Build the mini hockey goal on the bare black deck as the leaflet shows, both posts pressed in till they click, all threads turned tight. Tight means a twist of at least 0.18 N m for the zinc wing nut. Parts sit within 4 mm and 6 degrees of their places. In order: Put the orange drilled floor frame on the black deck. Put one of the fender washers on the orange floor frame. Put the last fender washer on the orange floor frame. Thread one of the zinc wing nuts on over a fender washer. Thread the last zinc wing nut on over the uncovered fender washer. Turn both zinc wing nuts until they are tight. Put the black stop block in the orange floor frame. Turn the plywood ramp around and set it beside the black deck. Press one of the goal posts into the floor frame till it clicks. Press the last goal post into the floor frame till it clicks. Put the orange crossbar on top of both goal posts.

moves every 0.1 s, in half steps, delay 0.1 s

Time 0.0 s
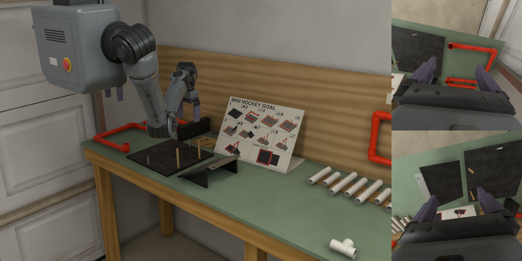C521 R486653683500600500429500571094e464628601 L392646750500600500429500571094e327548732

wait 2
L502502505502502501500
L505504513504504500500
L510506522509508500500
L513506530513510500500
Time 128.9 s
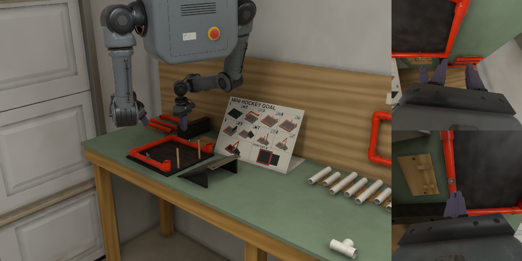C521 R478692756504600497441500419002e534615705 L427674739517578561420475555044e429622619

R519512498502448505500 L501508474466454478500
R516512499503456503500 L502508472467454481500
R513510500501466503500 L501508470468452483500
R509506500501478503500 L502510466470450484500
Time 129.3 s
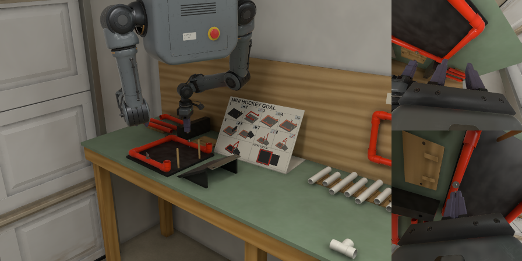C521 R482695756501600500475500403002e542614709 L427676733513588545403500526044e439622621

R504504500502486501500 L506512468469450486500
R503502499500494500500 L506514463470450489500
L506514463471448491500
L508520458471448496500
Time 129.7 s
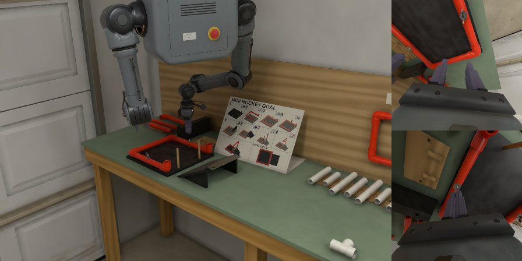C521 R483696756500600500484500401002e545613710 L428679725508596528402512485044e441621621

L511524457473448496500
L510530454474450499500
L512536455478454501500
L512544459482462501500
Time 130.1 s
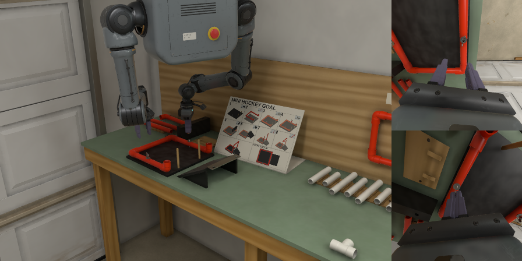C521 R483696756500600500484500401002e544613710 L431684715502600510416507447044e436622620

L514550465486472502500
L512540475490482502500
L507528485495490502500
L505514494498494499500
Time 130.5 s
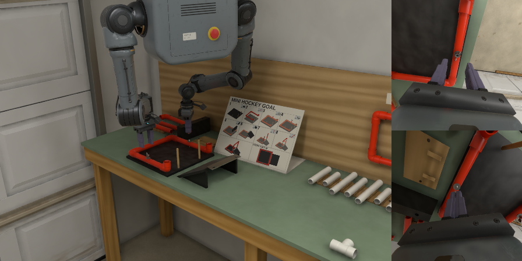C521 R483696756500600500484500401002e544613710 L433693709500600501427501431044e434622620

L501504498500498500500
L500500500
hold
hold
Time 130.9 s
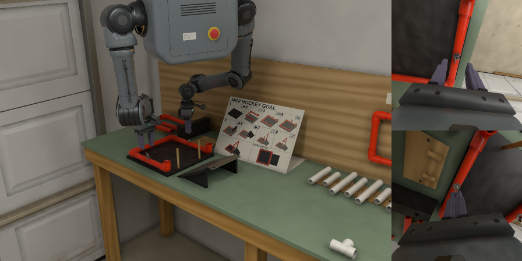C521 R483696756500600500484500401002e544613710 L433695708500600500429500430044e435622620

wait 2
R500500500500456500500 L500500500500528500500
R498500499500410500500 L500500500500554500500
R499498502500396500500 L497500501500546500500
R500500500500396500500 L500500500500524500500
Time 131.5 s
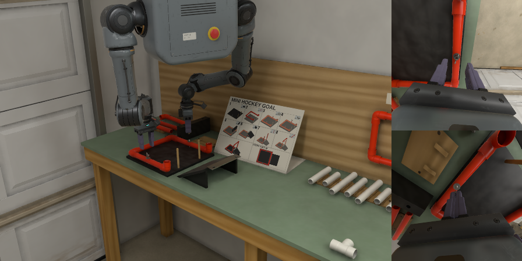C521 R483696756500600500517500402002e546611715 L434695708500600500416500445044e434622619

R502500501500396500500 L501500498500510500500
R502500501500396500500 L500500500500504500500
R500500500500396500500
R498500499500396500500 L500500500
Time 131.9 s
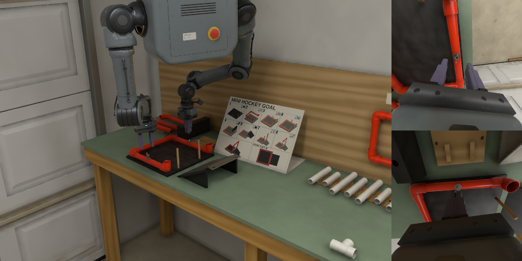C521 R483696756500600500583500444002e548605723 L433695708500600500410500456044e433622619

R500500500500398500500
R500498500498396499500
R500498500498396499500
R500500500500396500500
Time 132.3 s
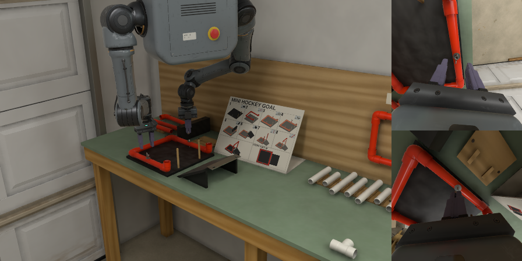C521 R483696756500600500598500520002e548599730 L434695708500600500410500456044e433622619

R500500500500396500500e498482519
R498500499500398500500
R498500499500404500500
R500500500500416500500
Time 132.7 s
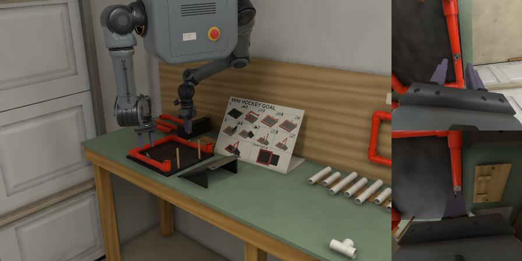C521 R483696756500600500554500584002e547595735 L433695708500600500410500456044e433622619

R502500501500444500500
R500500500500470500500
R500500500500488500500
R500500500500496500500
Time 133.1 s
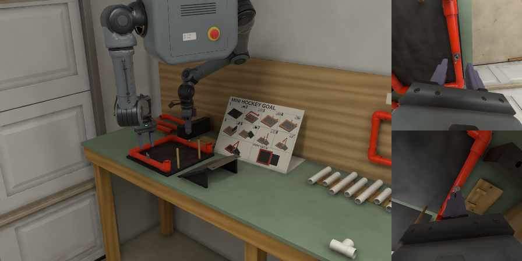C521 R483696756500600500512500599002e546591738 L433695708500600500410500456044e433622619

hold
hold
hold
R501508498 L500512500
R503518499 L503524499
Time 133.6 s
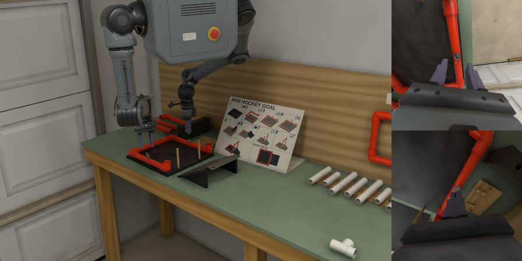C521 R483696756500600500510500599002e546591738 L433695708500600500410500456044e433622619

R503528497 L504532500
R505530498 L504538500
R503526499 L503534499
R500520500 L501524498
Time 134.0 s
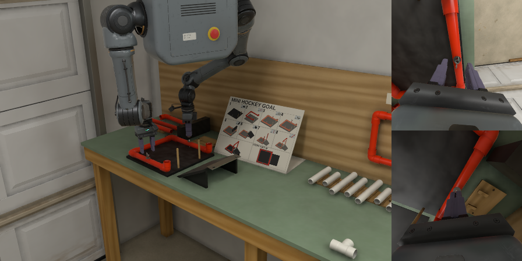C521 R484701755500600500510500599002e544593737 L434702708500600500410500456044e434622621

R498514499 L498512499
R500510500
hold
hold
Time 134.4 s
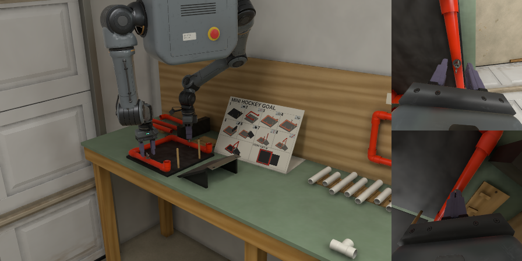C521 R484705756501600501510499599002e543594736 L434705707500600500410500456044e434622621

L500500500
hold
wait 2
R501502498
R501504498
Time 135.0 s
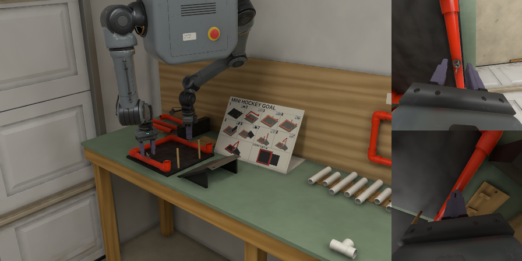C521 R484705756500600501510499599002e543594736 L434705707500600500410500456044e434622621

hold
hold
hold
R498502499500508500500
R498502499500546500500
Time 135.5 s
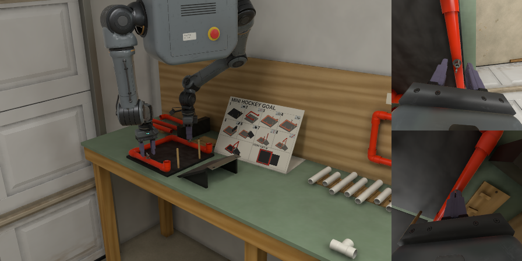C521 R484705755500600500511500599002e543594736 L434705708500600500410500456044e434622621

R498502499499586502500
R498502499499606502500
R498502499500610500500
R498502499500610500500
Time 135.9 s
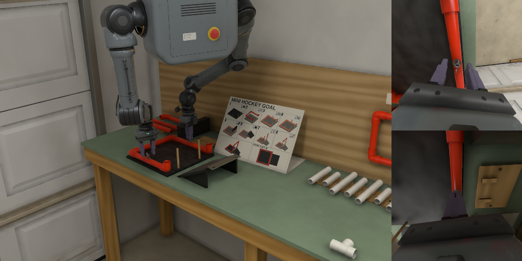C521 R484705755500600500568500573002e544598732 L434705707500600500410500456044e434622621

R498502499500610500500
R498502499500610500500e506530463
R498502499500610500500
R498502499500610500500
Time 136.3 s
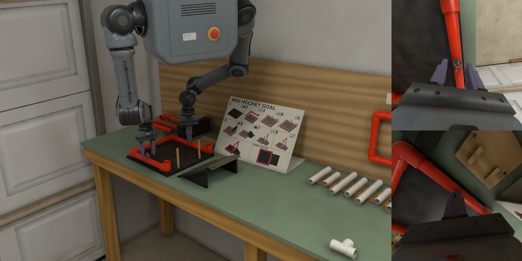C521 R484705755500600500600500499002e545604725 L434705707500600500410500456044e434622621

R498502499502610501500
R498502499502610501500
R500502500500610500500
R500502500500610500500
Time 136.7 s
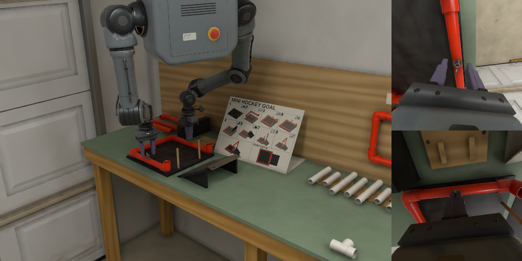C521 R484705755500600500567500425002e546609717 L434705707500600500410500456044e434622621

R500502500500610500500e489526447
R500502500500610500500
R500502500500610500500
R500502500500610500500
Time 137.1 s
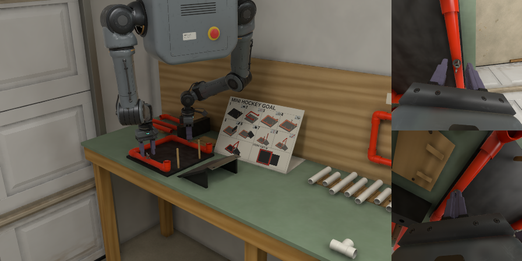C521 R484705755500600500490500401002e544615707 L434705707500600500410500456044e434622621

R500502500500610500500
R500502500499610502500
R500502500499610502500
R500502500500610500500
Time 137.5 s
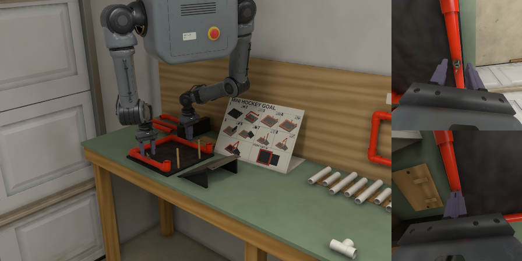C521 R484705755500600500420500440002e540619696 L434705707500600500410500456044e434622621

R500502500500610500500
R500502500500610500500
R500502500500610500500
R500502500501610503500
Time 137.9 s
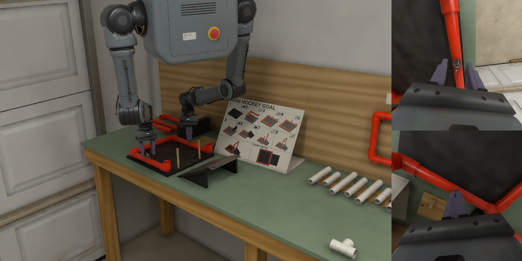C521 R484705756501600500400501509002e535620688 L434705707500600500410500456044e434622622

R500502500501602503500
R501502498500564500500
hold
R500502500500504500500
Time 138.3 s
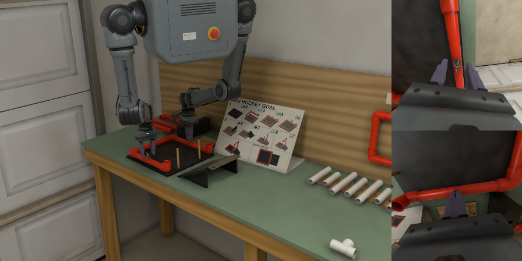C521 R484705756500600500429500570002e530620684 L434705708500600500410500456044e434622621

hold
R500502500500500500539
hold
hold
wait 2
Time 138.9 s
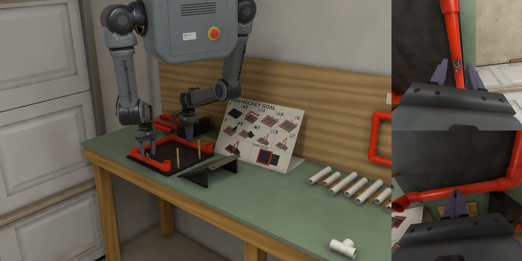C521 R484705756500600500429500571012e530620684 L434705707500600500410500456044e434622621

hold
hold
hold
R500500500500494500500
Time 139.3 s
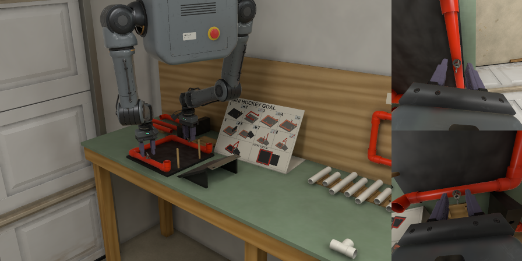C521 R484706755500600500429500571041e530620684 L434705707500600500410500456044e434622621

R500500500500458500500
R500498500500418500500
R500498500500400500500
R500500500500398500500
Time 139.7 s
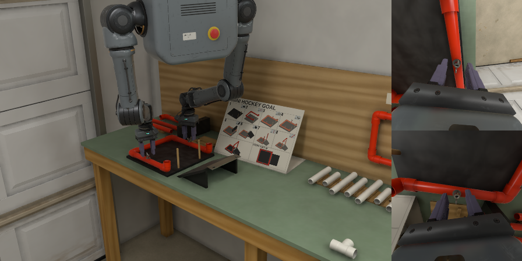C521 R484706755500600500407500536041e532621685 L434705707500600500410500456044e434622621

R500500500500398500500
R500500500500398500500
R500500500500398500500e522492539
R499500502498400499500
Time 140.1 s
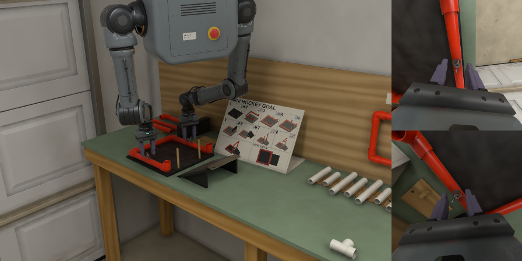C521 R484706755500600501409501458041e538620690 L434705707500600500410500456044e434622621

R499498502498400499500
R498498499499398502500
R500500500499398502500
R502500501498400499500
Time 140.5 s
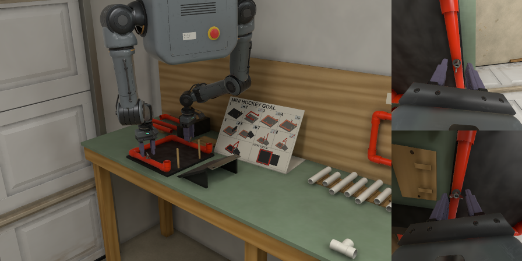C521 R484705755500600501465501406041e542617700 L434705707500600500410500456044e434622621

R499500502500400500500
R498500499500400500460 L500500500500500500460
R501500498498398499500 L500500500500500500460
R500500500498406499500 L500500500500500500460
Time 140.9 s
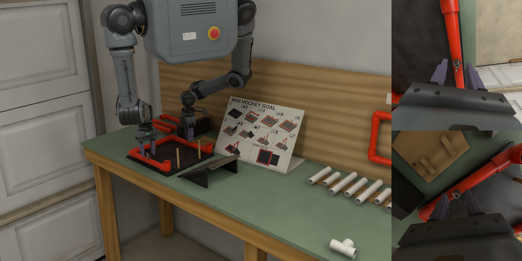C521 R484705755500600500541500409041e545613711 L434705707500600500410500456044e434622621

R502500501500442500500
hold
L501500498500500500466
R498500499500508500500 L500500500500508500500
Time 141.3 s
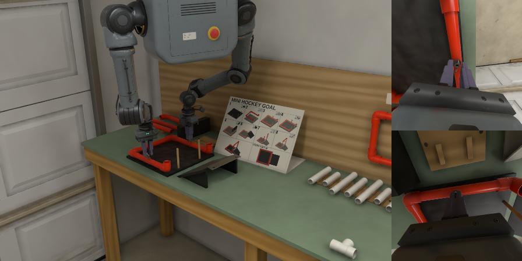C521 R484705755500600500571500429002e546609716 L434705707500600500410500456020e434622621

R497500501500542500500 L500500500500546500500
R496500500499578502500 L501500503500586500500
R496500500499596502500 L501500503500602500500
R496500500500600500500 L500500500500606500500
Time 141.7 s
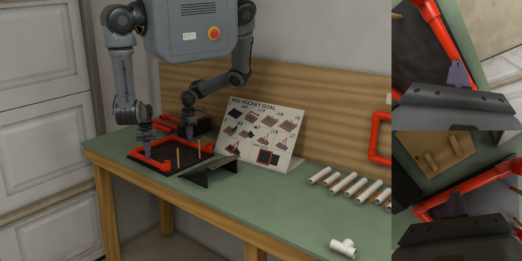C521 R484705755500600500538500408002e545611713 L434705707500600500400500498002e431622621

R496500498499600502500 L500500500500606500500
R498500499501600503500 L499500502500606500500
R498500499502600501500 L499500502500606500500
R498500499499600502500 L499500502501606503500
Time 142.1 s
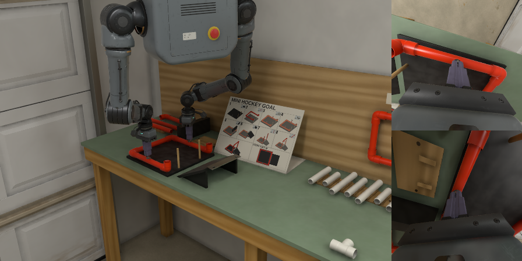C521 R484705756501600500465501406002e543616703 L434705707501600500430501572002e424621624

R498500499499600502500 L499500502501606503500
R498500499500600500500 L499500502500604500500
R498500499502600501500 L499500502500604500500
R498500499501592503500 L499500502502606501500
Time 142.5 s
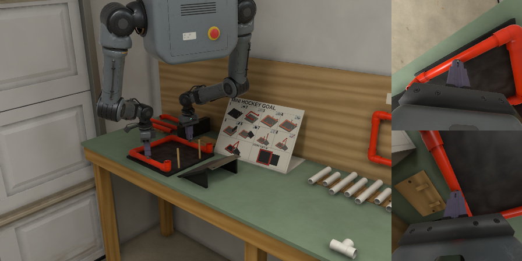C521 R484705756501600500410501455002e539619694 L434705707501600500504500600002e414619630

R498500499499558502500 L501500503502606501500e456482535
L502500501502604501500
L502500501502604501500
R498500499500502500500 L502500501502606501500
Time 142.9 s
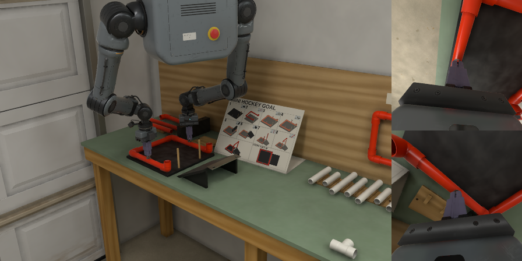C521 R484706755500600500401500488002e537620689 L434705707501600500568500573002e404615638

L500500500502606501500
L500500500502606501500
L500500500502606501500e477474531
L500500500502606501500
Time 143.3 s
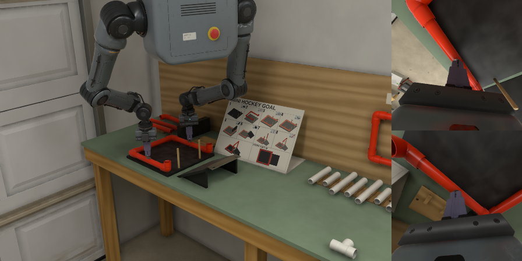C521 R484706755500600500401500489002e537620689 L434705707500600500599500490002e396608647

L500500500502606501500
L500500500500598500500
L500500500500560500500
hold
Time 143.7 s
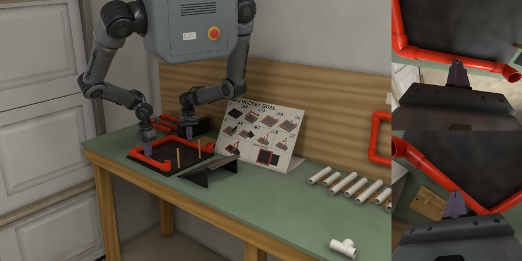C521 R484706755500600500401500489002e537620690 L434705708500600500566500425002e392602655

L500500500500502500500
hold
R498500499500500500539 L500500500500500500539
hold
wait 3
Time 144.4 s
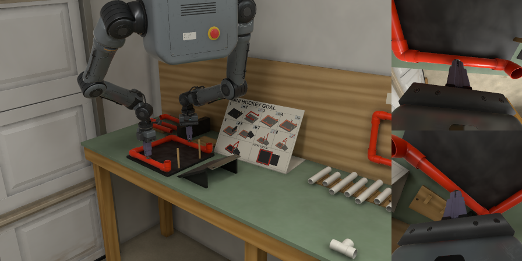C521 R484706755500600500401500488004e537620690 L434705708500600500564500423002e392601655

hold
hold
hold
hold
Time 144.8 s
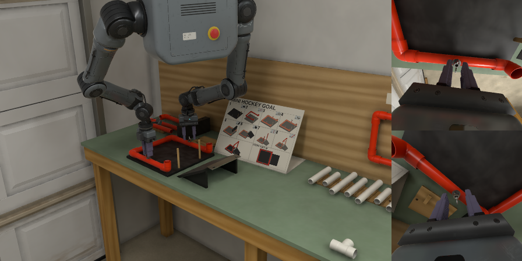C521 R484705755500600500401500489041e536620690 L434705708500600500564500423023e392601655

hold
R500500500500494500500 L500500500500492500500
R500500500500458500500 L500500500500456500500
R500500500500418500500 L500500500500418500500e512526468
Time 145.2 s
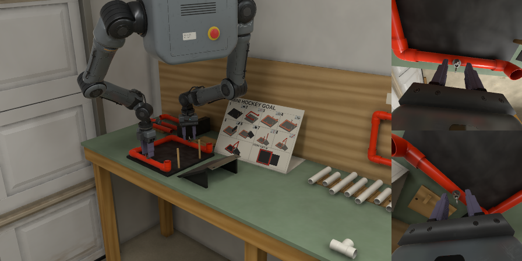C521 R483706755500600500402500482041e537620690 L434705708500600500569500428041e392602655

R502500501500400500500 L500500500500402500500
R502500501499398502500 L500500500500398500500
R499498502499398502500 L499500502500398500500
R500500500500398500500 L500502500500398500500
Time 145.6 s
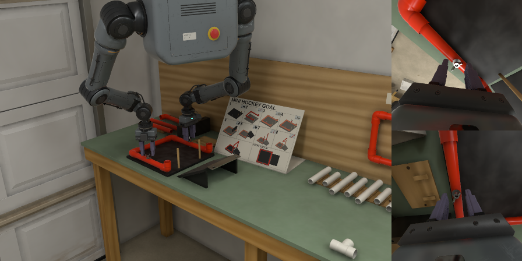C521 R484705755500600500440500420041e541619697 L434705708500600500600500494041e395607648

R500500500500398500500 L500500500502398501500e531530457
R500500500500400500500 L502500501502398501500
R500500500500400500500 L501500498500398500500
R500500500498398499500 L497500501500398500500
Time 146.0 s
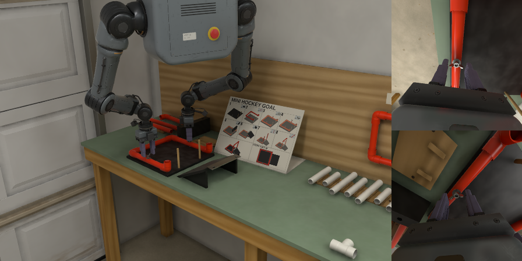C521 R484705755500600501505501400041e544615707 L434705708500600500581500559041e402613640

R500500500498398499500 L499500502500398500500
R500500500500400500500 L500500500500398500500
R500500500500400500500 L503500499500400500500
R500500500500398500460 L501502498500400500460
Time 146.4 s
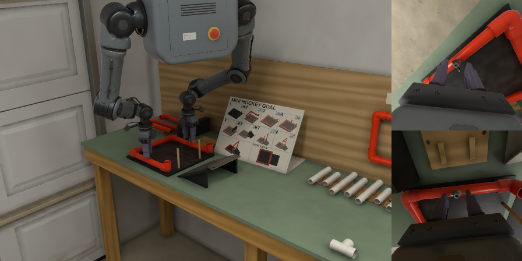C521 R484706755500600500580500440041e546609717 L434705707500600500506500600041e411618632

R499498502500398500500 L499500502502398501500
R498498499500406500500 L500500500500406500500
R500500500500442500500 L500500500500442500500
hold
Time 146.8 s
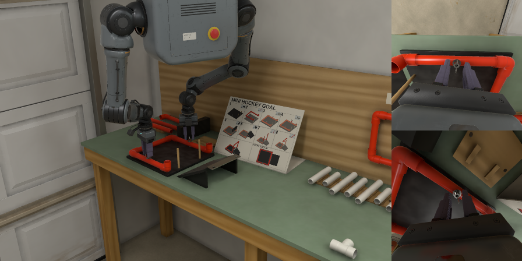C521 R484705755500600501600500508021e546604725 L434705707501600500439501579025e420621626

R498500499500498500500
R498500499500508500500 L500500500500508500500
R497500501499542502500 L500500500500546500500e488496508
R497500501499580502500 L500500500501588503500
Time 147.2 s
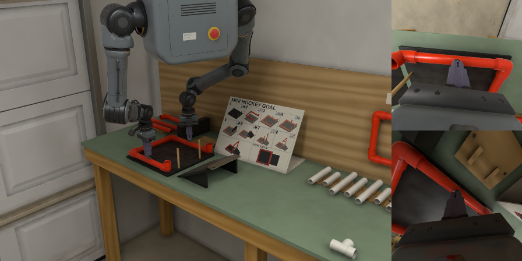C521 R484706755500600500600500505002e546603726 L434705707501600500441500581002e420621625

R497500501500598500500 L499500502501604503500
R498500499500602500500 L499500502500606500500
R498500499499602502500e498528457 L499500502500608500500
R498500499499600502500 L499500502501608503500
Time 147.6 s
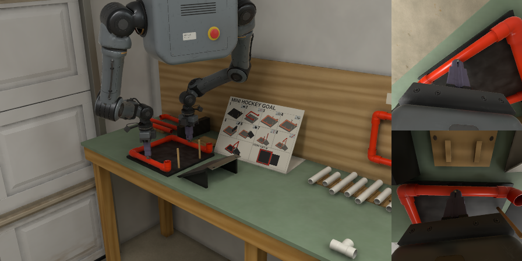C521 R484706755500600500577500437002e546608720 L434705707500600500515500599002e412619631

R498500499500600500500 L499500502502608501500
R498500499499600502500 L499500502502606501500e461478537
R498500499499602502500 L499500502502606501500
R500500500499602502500 L499500502502608501500
